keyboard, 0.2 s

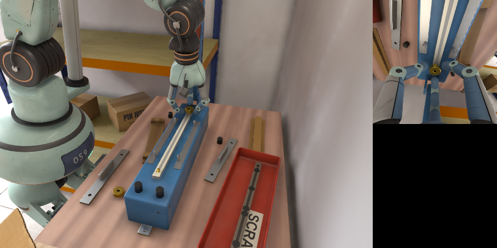R 11 346 628, 6 98 18, -82 -6 57, 34, tips 0 -25 147, 22 12 147, -22 13 146. Base. Camera 453, 0 54 84, 100 -1 0

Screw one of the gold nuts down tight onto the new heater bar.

> q3
